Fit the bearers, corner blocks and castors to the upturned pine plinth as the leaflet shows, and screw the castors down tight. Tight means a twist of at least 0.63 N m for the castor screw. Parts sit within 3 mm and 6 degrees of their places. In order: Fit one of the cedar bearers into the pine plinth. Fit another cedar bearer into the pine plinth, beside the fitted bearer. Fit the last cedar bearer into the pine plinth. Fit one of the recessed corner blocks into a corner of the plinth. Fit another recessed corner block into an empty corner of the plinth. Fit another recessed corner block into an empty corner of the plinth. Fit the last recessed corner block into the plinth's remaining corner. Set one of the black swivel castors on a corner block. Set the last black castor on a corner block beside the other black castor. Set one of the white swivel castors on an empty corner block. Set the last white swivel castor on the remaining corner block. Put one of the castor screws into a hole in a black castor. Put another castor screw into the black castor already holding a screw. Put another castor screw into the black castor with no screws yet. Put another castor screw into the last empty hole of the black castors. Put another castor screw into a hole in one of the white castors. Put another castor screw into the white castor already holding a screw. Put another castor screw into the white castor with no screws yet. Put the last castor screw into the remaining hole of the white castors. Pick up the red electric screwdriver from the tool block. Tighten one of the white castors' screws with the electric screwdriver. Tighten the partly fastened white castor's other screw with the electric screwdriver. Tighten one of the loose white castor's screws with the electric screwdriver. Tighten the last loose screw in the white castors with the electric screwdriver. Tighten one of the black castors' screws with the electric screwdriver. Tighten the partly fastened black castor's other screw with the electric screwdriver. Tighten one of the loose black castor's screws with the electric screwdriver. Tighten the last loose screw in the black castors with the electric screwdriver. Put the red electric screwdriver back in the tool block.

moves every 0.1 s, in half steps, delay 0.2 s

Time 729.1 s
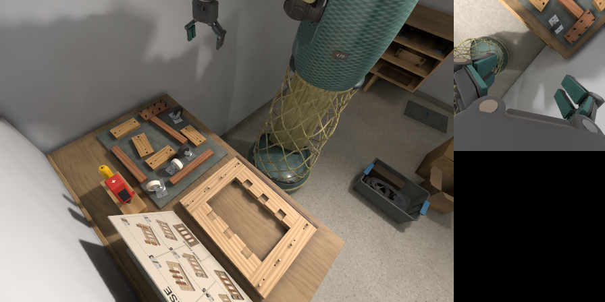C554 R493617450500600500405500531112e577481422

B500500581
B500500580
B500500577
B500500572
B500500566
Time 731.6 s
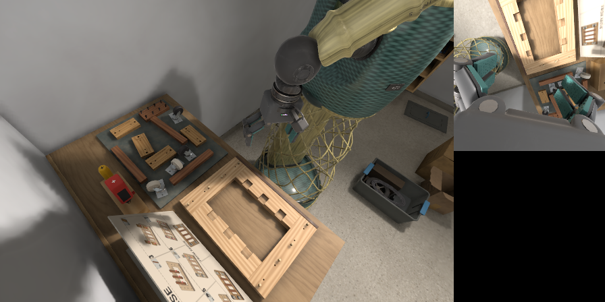C554 R539617338500600500401500485112e630481349

B571499490
B571499490
B568500490
B566500491
B563499490
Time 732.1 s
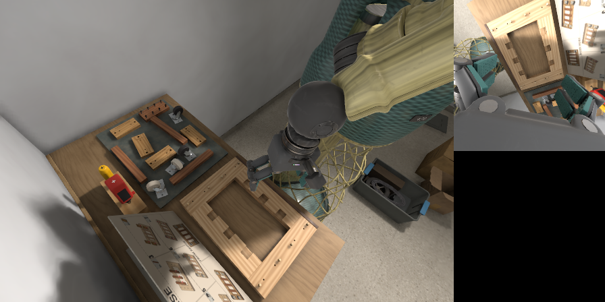C554 R540617305500600500401500489112e632481313

B560499490
B555500493
B550500494
B545500492
B537500493
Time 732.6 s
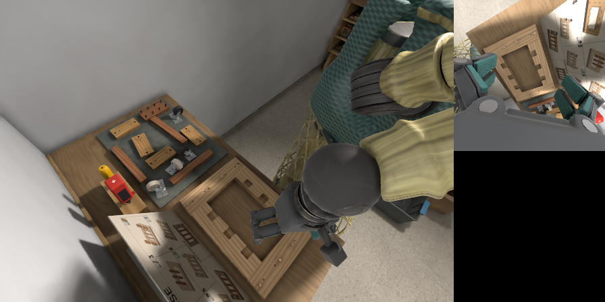C554 R540617277500600500400500492112e632481283

B531500495
B524500496
B516500497
B508500499
B502500498
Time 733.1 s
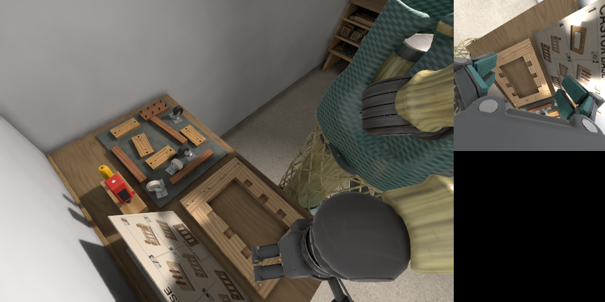C554 R539617264500600501400500494112e631481269

B499500492
B498500484
B497500475
R498500500 B496500468
R498500504 B495500460
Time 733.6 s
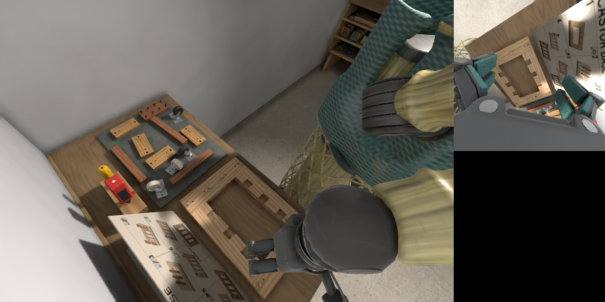C554 R535617270500600500400500498112e627481270

B494500453
B494500447
B493500441
R500498500 B493500434
R500498504 B492500429
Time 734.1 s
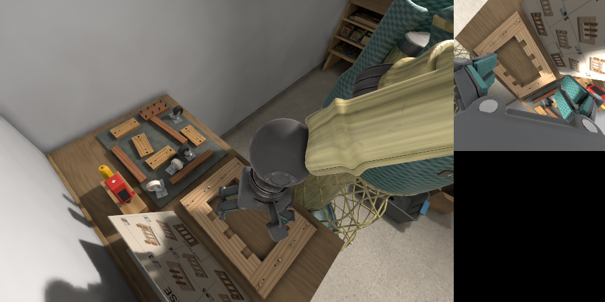C554 R520617298500600500401500516112e610481281

B492500425
R500500502 B491501422
B491501419
B491501419
B490501416
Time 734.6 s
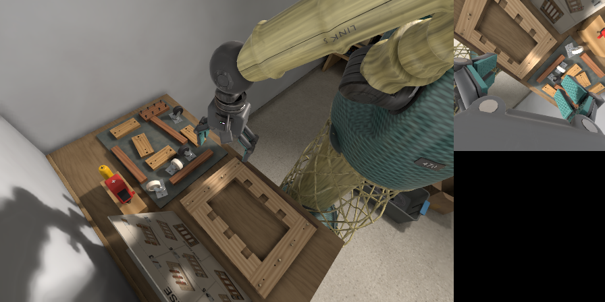C554 R507617345500600500410500543112e589481304

B490501416
B491501415
B491501417
B491501419
B491501423
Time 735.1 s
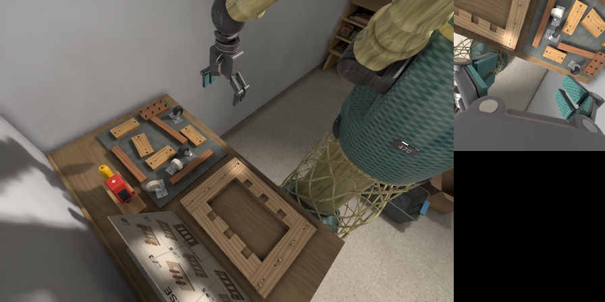C554 R510617404500600500429500571112e574481335

B491501425
B492500430
B493500435
B493500439
B494500446
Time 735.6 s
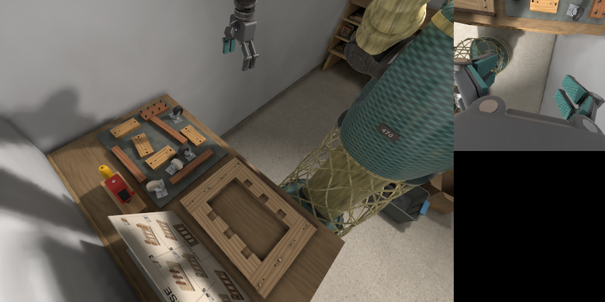C554 R524617444500600500449500586112e569481364

R502498498 B495500452
B495500459
B496500467
R500500496 B497500474
B498500482
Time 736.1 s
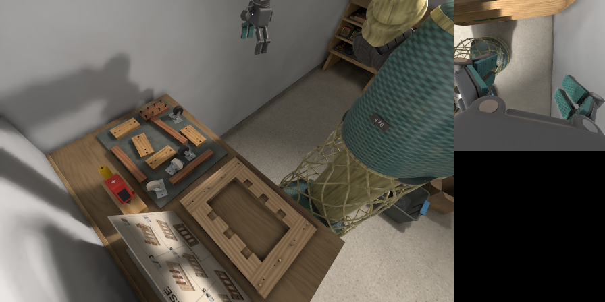C554 R540617469500600500464500593112e571481382

R498500496 B499500491
hold
hold
hold
hold
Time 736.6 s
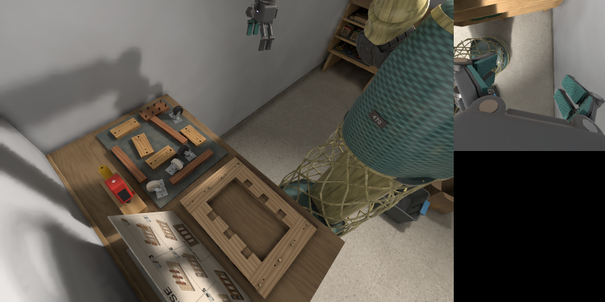C554 R543617473500600500467500594112e571481385

hold
R500502500
R500514498e500514500
R500528498e502530498
R502542500e500542500
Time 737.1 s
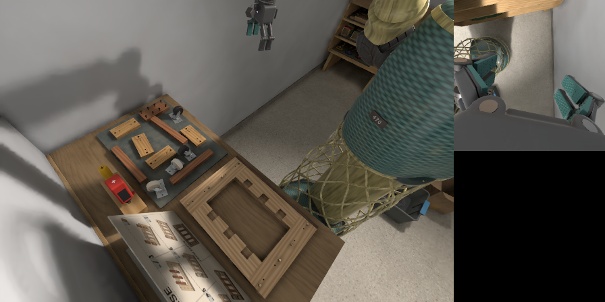C554 R543618473500600500467500594112e571482385

R500550500e494544505
R500550500e494544505
R500546500e498542502
R502542498e500542500
R502540498e502542498
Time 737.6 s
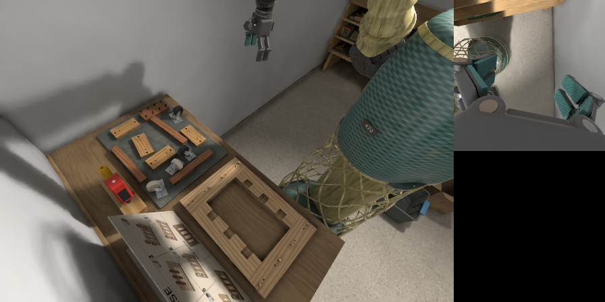C554 R543631473500600500467500594112e570494386

R500538500e502542498
R500540500e502542500
R500542500e500542500
R502542500e500542500
R500534500e506540495
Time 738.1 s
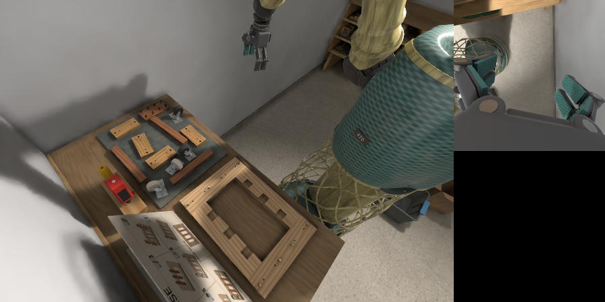C554 R543642473500600500467500594112e570505386

R500518498e509530493
Re505514493
hold
hold
hold
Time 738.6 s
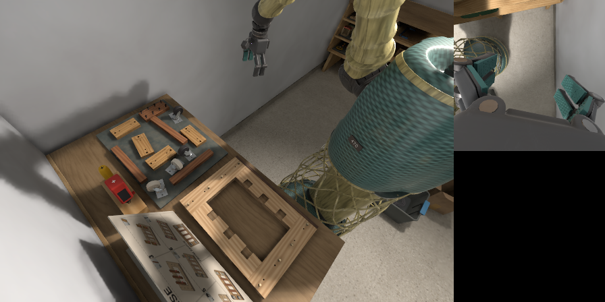C554 R543647472500600500467500594112e571511385

hold
hold
R498500498
R490502497496498502500
R481502492495494507500
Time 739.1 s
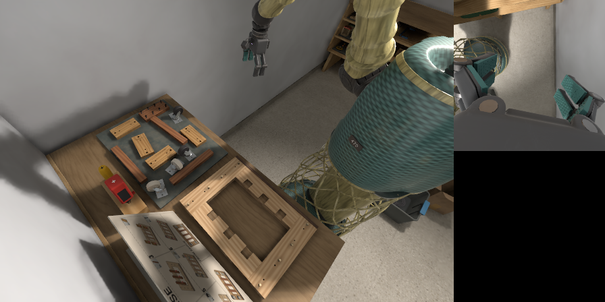C554 R543647472500600500467500594112e571511385

R475500489493492509500e506488521
R466500486491490511500e505488526
R456498483490488515500e506484536
R447498480486486518500e509480543
R441494475484484520500e512478549
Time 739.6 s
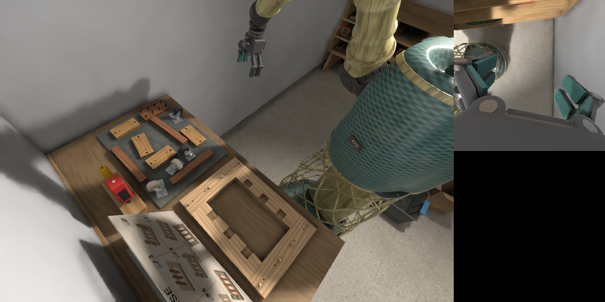C554 R534647469492599493459503591112e572508391

R434492471485482524500e513476557
R426486466485480528500e515474563
R419484463485480530500e516476569
R413482460486480532500
R408480456486478532500
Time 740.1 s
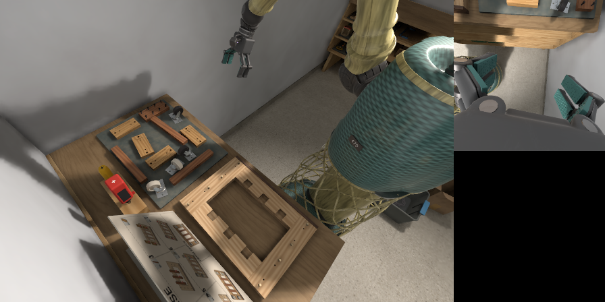C554 R516645461474594477444505582112e575503405

R406482452488478532500e509486581
R405488446491480531500e506490586
R407500440497482529500e497498583
R408516434503482524500e483508578
R415536425508484517500e470518572
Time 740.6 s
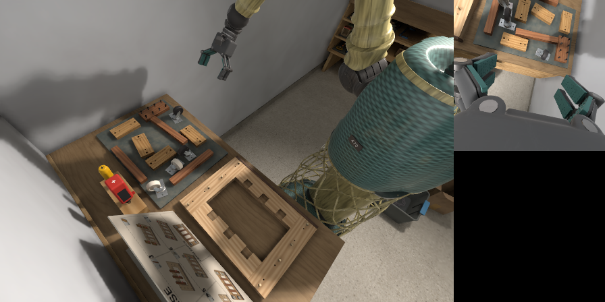C554 R491642448456582463429494570112e576500425

R422548420513486511500e461526567
R430552417515488508500e457530561
R438548417517490506500e456536559
R442544414517492506500e456538555
R446536414517494506500e454542554
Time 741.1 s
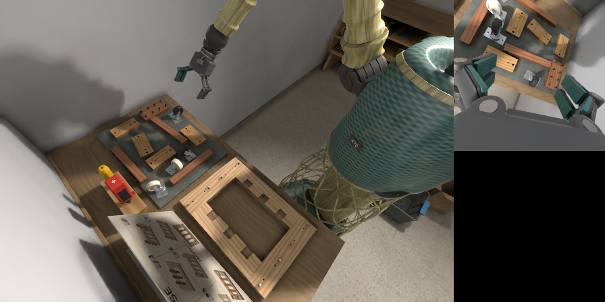C554 R470654427453582466422479558112e565507440

R450528413517496506500e454544556
R454520419515498506500
R455510427515500506500e458550557
R456502435515504506500e459554567
R460498448512508503500e459556563
